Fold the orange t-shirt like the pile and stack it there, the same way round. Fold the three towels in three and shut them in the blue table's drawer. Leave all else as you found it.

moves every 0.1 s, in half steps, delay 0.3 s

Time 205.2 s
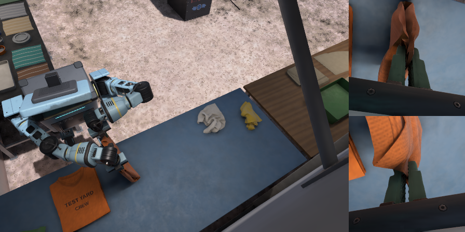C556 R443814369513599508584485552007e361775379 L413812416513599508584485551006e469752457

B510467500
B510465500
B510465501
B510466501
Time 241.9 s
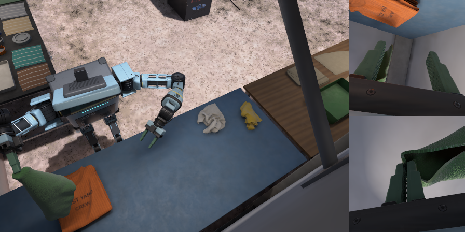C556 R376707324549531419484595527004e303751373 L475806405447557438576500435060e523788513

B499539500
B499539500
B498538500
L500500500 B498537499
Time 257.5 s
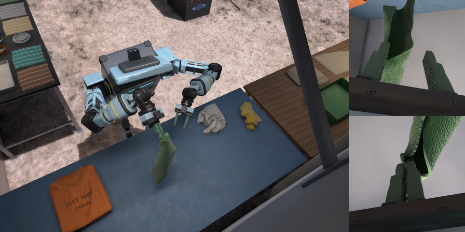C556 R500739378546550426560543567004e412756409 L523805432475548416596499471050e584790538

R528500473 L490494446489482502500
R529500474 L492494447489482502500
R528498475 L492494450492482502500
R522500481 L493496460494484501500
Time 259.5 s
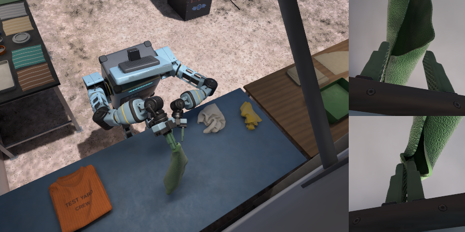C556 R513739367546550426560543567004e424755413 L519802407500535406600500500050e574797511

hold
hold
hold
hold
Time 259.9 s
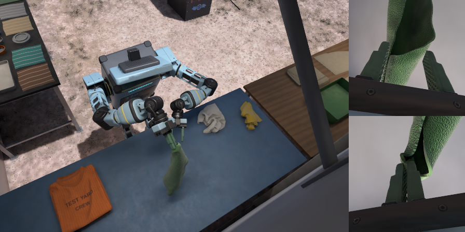C556 R513739367546550426560543567004e424755413 L519802407500535406600500500050e574797511

hold
hold
hold
hold
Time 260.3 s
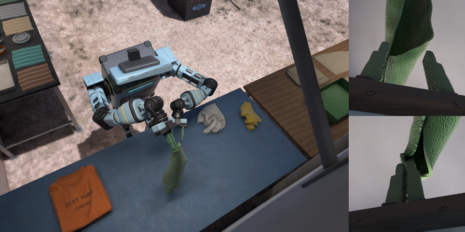C556 R513739367546550426560543567004e424755413 L519802407500534406600500500050e574797511

hold
hold
hold
hold
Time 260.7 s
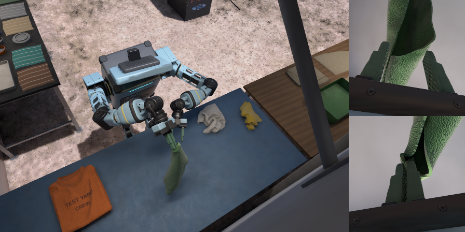C556 R513739367546550426560543567004e424755413 L519802407500535406600500500050e574797511

hold
hold
hold
hold
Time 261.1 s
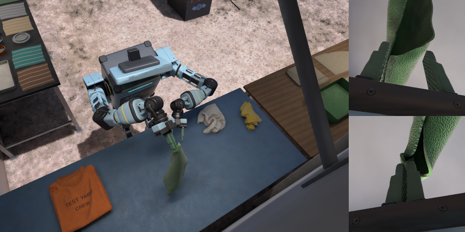C556 R513739366546550426560543567004e424755413 L519802407500535406600500500050e574797511

hold
hold
hold
hold
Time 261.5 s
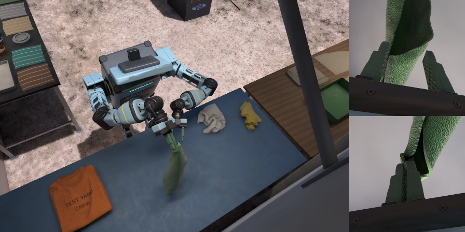C556 R513739367546550426560543567004e424755413 L519802407500535406600500500050e574797511

hold
hold
hold
hold
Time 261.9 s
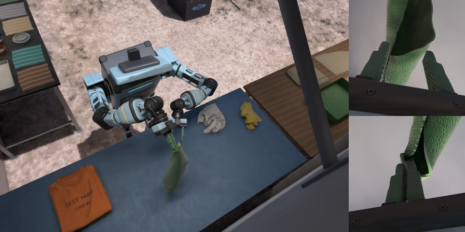C556 R513739367546550426560543567004e424755413 L519802407500535406600500500050e574797511

hold
hold
hold
hold
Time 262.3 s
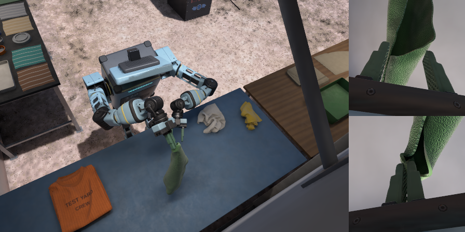C556 R513739367546550426560543567004e424755413 L519802407500535406600500500050e574797511

hold
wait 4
R494502501504504501500 L499502502
R488506504509508501500e504486505 L497502505500502500500
R484508506515514503500 L493504507501504498500e504494505
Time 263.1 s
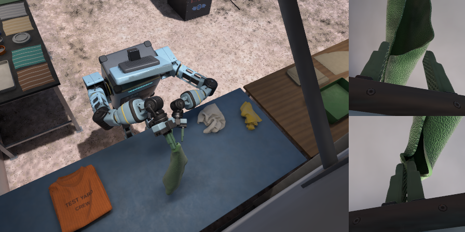C556 R513739367546550426560543567004e424755413 L519802407500535406600500500050e574797511

R478512507517518504500 L491506511501504498500e504492505
R476512511518518505500 L490506512502504501500
R475516510518518505500 L488510511502506501500
R475512510519518503500 L489506509503506499500
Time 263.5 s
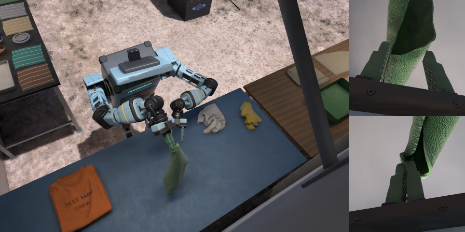C556 R511741367541555427564540566004e425753415 L518802408498535406600500498050e575797511

R476512508519518503500 L491508511503504499500
R476512508518518505500 L491506511502504501500
R476514511518518505500 L491508511502504501500
R476514511518520505500 L491508511501504498500
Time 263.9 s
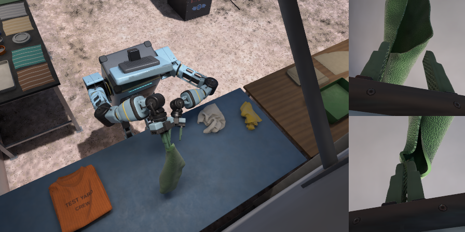C556 R506743369529566431571534562004e427751417 L516804410495536407600500494050e575797513

R475512510518520505500 L491508511501504498500
R475512510519518503500 L490508512503506499500
R476512511519518503500 L488508511
R476512511518518505500 L489506509502504501500
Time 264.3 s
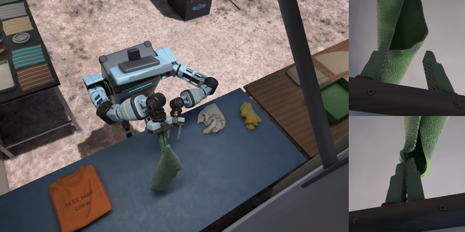C556 R500746371517576437578528556004e429749419 L514806413492537407600500492050e576798513

R476512511518518505500 L489508509503506499500
R476512511518518505500 L491508511503506499500
R476512511518518505500e503484514 L490506512
R478510512518520505500e500474519 L490508512502504501500
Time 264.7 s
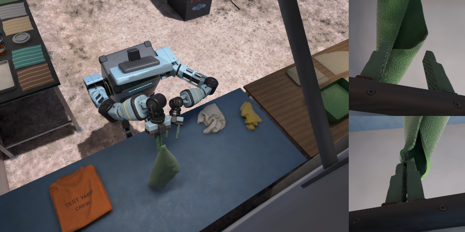C556 R495749373507584447584524549004e432748421 L511807415489539408599500488050e576798514

R476508511517518504500e498472518 L491508511503506499500
R482508510515514503500e501480517 L492506509
R487508506512512500500e502490511 L494506506
R492498504e501490506
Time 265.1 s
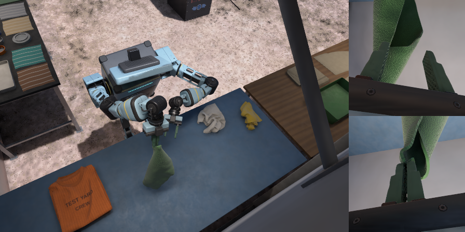C556 R490752375497591459589521539004e433745424 L509809418486540409599500485050e576798515

L499500502500502500500
hold
hold
hold
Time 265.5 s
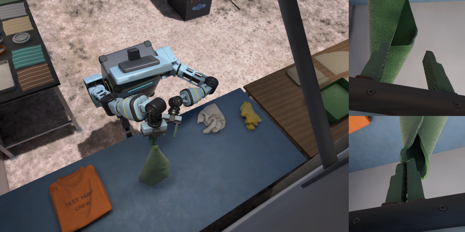C556 R487753376492594467592519534004e433741427 L508810419484541410599500483050e577798516

hold
hold
hold
hold
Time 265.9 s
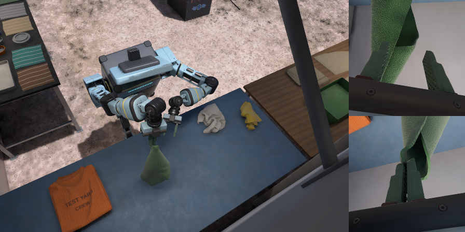C556 R487753376492594467592519534004e433741426 L508810419484541410598500482050e577798516

hold
hold
hold
hold
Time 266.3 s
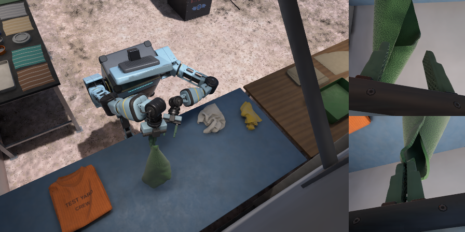C556 R487753376492594467592519534004e433741426 L508810419484541410598500482050e577798516

hold
hold
hold
hold
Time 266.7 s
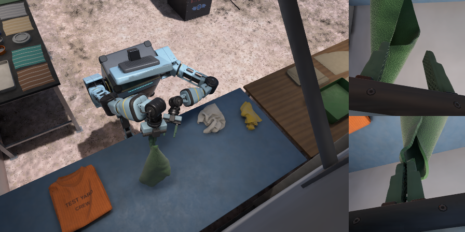C556 R487753376492594467592519534004e433742426 L508810419484541410598500482050e577798516

hold
hold
hold
hold
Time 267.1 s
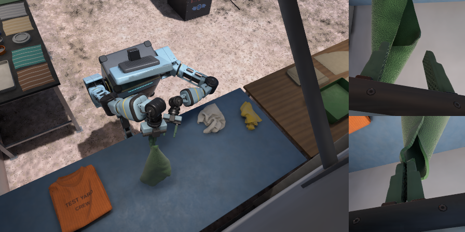C556 R487753376492594467592519534004e433742426 L508810419484541410598500482050e577798516

hold
hold
hold
hold
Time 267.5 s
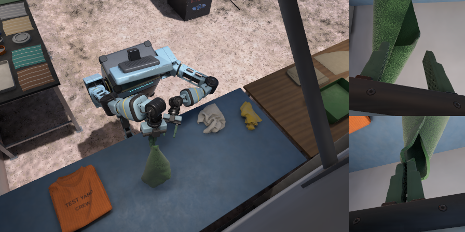C556 R487753376492594467592519534004e433741426 L508810419484541410598500482050e577798516

hold
hold
hold
hold
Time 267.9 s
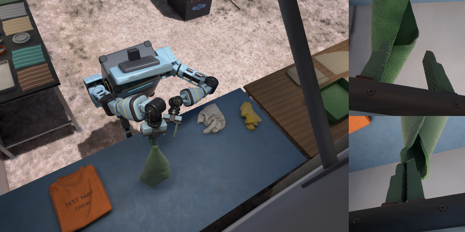C556 R487753376492594467592519534004e433741426 L508810419484541410598500482050e577798516

hold
hold
hold
hold
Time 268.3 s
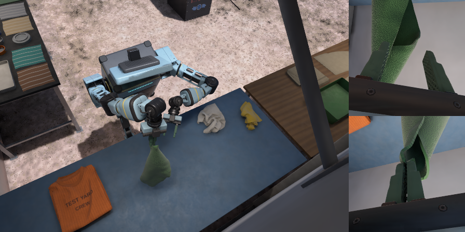C556 R487753376492594467592519534004e433741426 L508810419484541410598500482050e577798516

hold
hold
hold
R500498500499496502500 L502504501
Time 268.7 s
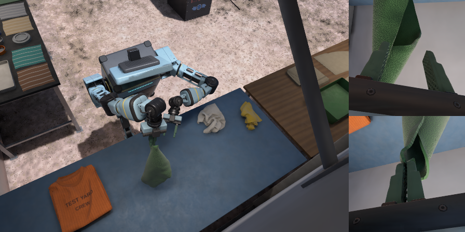C556 R487753376492594467592519534004e433741426 L508810419484541410598500482050e577798516

R500496500496490502500 L504510501500502500500
R501494498495482504500 L505516503503506499500
R499494497495478504500 L507520504503506499500
R498492499493476503500 L507520504501506498500
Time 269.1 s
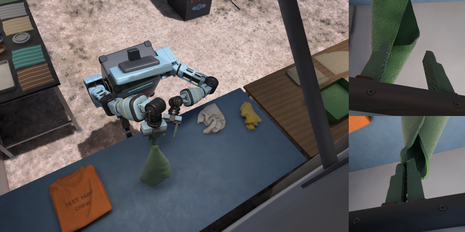C556 R487753376492594466591520535004e433741426 L508810419484541410598500482050e577799516

R498492499493474503500 L507520504503508499500
R500490500494474506500 L505518503502508501500
R500492500494474506500 L508518503502506501500
R502492501492474504500 L508520503503506499500
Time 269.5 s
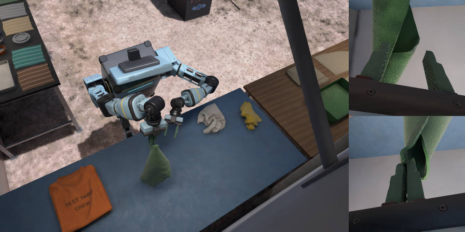C556 R487752376495592461584524548004e429741424 L509814420480542411598499478050e578800519

R500490500492474504500 L506518502501506498500
R500490500494474506500 L506516502501508498500
R500490500495474504500 L508516503503508499500e507488512
R502490501493474503500 L508516503503506499500
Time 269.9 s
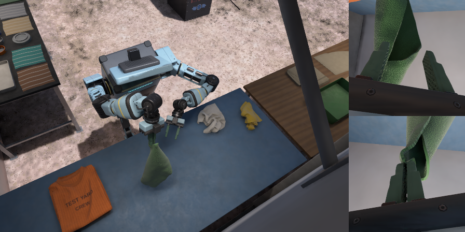C556 R487750376500590456573530562004e424741422 L511818420475544413596500473050e579800522

R500490500492474504500 L506514502503506499500
R497488501494474506500e479492498 L506512502503506499500
R499488502494474506500 L506512502501508498500
R501488503492474504500 L506512502501508498500
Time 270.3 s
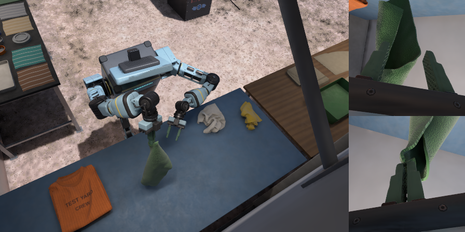C556 R487748376506588453559535573004e421741420 L512822421471545415595500468050e580799525

R502490501492476504500 L506510502503506499500
R500488500489476505500 L506510502503506499500
R500486500487478506500 L507510500503508499500
R500486500485480505500 L506508499500508500500
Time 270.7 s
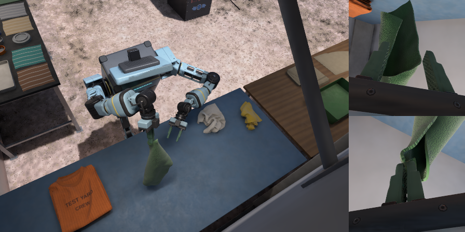C556 R487745376512586450542541581004e416740420 L514824421467546418593500463050e581798526

R499486502484480506500 L507508500500508500500
R499486502484478506500 L506508502503508499500
R501484503484478506500 L507506500501506498500
R501484503484480506500 L506506499500506500500
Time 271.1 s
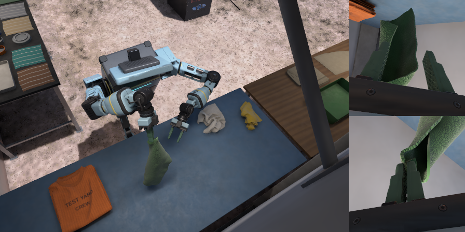C556 R487742376518581445527550582004e413740418 L515826421463547420591500458050e581796527

R502484504484480506500 L504508501502508501500
R501482503482480505500 L507506500501508498500
R501482503482480505500 L507506500501506498500
R501482506484480506500 L506508499503506499500
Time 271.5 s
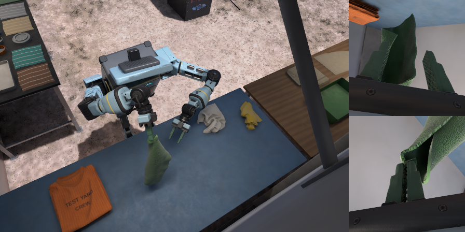C556 R487739377524575439511561579004e409739418 L516828421459548423588500453050e582794528

R501482506484480506500e478494500 L507506497500508500500e499478497
R501482506484480506500 L506504499500508500500
R501482506482478505500 L506502499501508498500
R502482504482478505500 L506506499503508499500
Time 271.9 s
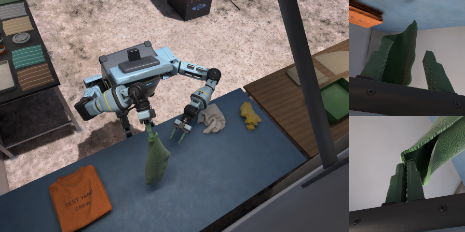C556 R487736378530568434497570571004e405739417 L518829421455549425586500448050e582791528

R501482506485480505500 L507502497500506500500
R501484506488484504500 L506502499500504500500
R502488504491488503500 L503500499500504500500
hold
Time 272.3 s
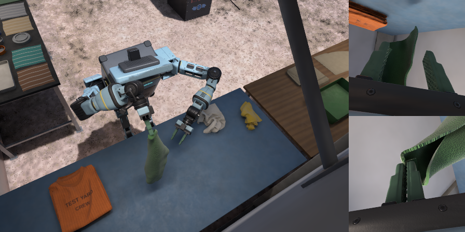C556 R487732379538561431484578560004e400739416 L519830421451550429582500443050e582787527

R500498500
hold
hold
hold
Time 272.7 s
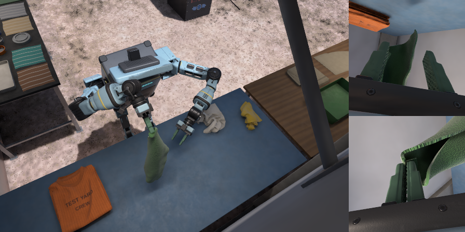C556 R488729380543557431477582553004e399739416 L520830421449550430581500441050e582789527

hold
hold
hold
hold
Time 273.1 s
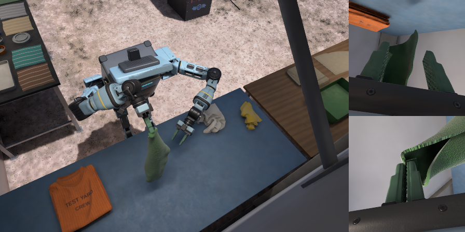C556 R488729380543558431477581553004e398739416 L520830421449550430581500441050e582789527

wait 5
L498500492500504500500
L493498481499510502500
L487498470497516505500
L482496462494520506500
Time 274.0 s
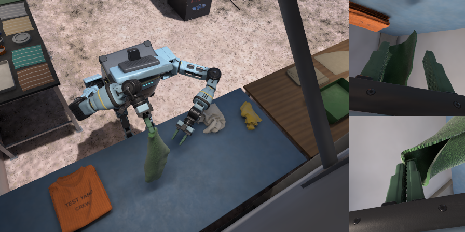C556 R488729380543558431477581553004e398739416 L520830420449550430581500441050e582789527

L481496459493522507500
L481494459493522507500
L481496459493522507500e471536450
L481494459493522507500e468530447
